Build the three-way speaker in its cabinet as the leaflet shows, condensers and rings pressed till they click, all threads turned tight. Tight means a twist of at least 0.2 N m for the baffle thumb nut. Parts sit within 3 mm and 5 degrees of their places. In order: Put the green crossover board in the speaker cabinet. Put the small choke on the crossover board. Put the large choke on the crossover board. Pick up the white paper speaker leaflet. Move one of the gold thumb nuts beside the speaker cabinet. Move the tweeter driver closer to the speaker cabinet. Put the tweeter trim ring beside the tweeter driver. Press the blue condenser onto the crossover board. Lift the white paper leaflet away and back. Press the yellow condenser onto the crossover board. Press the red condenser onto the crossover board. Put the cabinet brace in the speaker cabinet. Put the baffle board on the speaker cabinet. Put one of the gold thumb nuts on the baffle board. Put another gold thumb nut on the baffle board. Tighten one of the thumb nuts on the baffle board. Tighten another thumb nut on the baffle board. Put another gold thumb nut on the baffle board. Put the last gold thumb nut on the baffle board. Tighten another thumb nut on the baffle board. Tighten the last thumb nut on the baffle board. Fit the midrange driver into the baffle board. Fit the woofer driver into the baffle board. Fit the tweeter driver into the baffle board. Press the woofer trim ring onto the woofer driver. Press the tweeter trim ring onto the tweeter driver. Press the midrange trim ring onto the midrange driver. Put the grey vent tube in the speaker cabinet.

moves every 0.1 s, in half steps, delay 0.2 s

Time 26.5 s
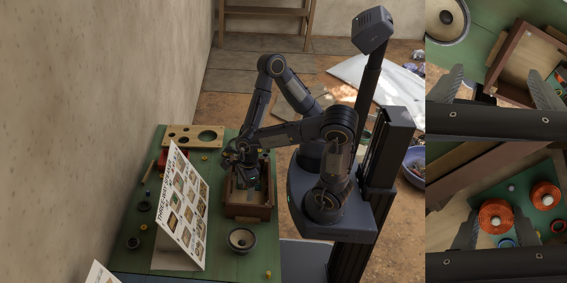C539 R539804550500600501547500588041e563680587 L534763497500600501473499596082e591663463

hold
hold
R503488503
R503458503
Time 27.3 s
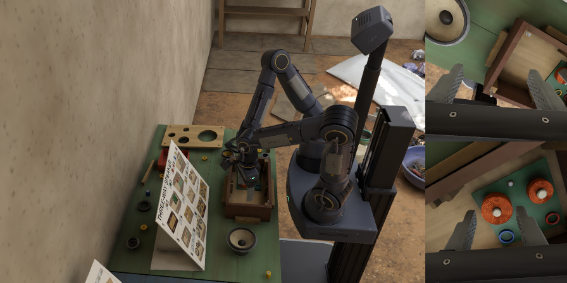C539 R538792549496600498546504589050e574673594 L534763497500600501473499596082e591663463

R412430505464474554500
R399442505461470558500
R405456507465470553500
R421464507470472541500
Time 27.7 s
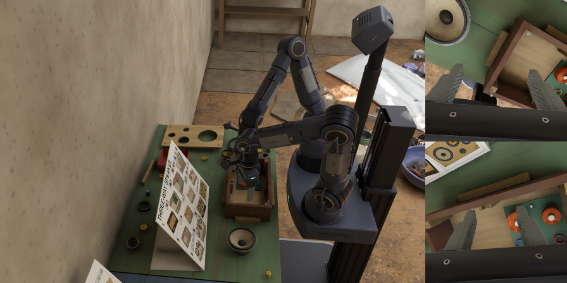C539 R522775550464589473524537590050e585670607 L534762497500600501473499596082e591663463

R432470506474474534500e474576611
R436472505476474535500e471602619
R435470503473470536500e470644633
R434466507471466536500e471680627
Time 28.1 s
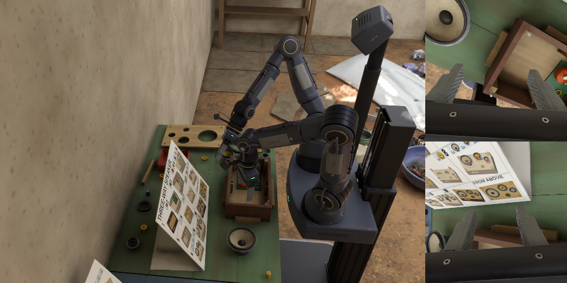C539 R505768551449567446491558581050e580686630 L534762498500600501473499596082e591663463

R431464510471464536500e472704600
R429462509471460536500e465708559
R431464508471458536500e456682515
R436466505474458534500e444650476 Le498500499
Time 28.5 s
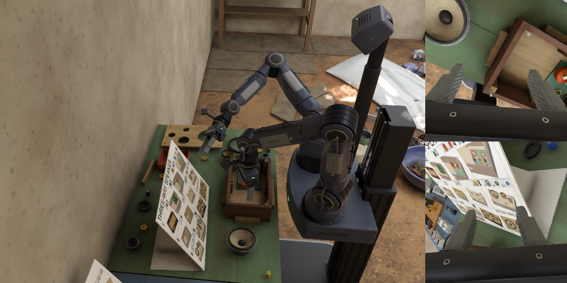C539 R490761553452540422456566561050e574727651 L534763498500600501473499596082e591663463

R441468504474456532500e431622448
R442470507477456531500
R450474507480462526500
R459478505484466520500
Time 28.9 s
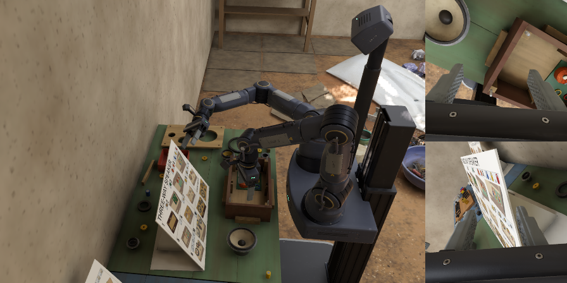C539 R476754556474513404426560529050e560753642 L534763498500600501473499596082e591663462

R470482504489474518500
R485490500493486509500
hold
R502496499500500500500
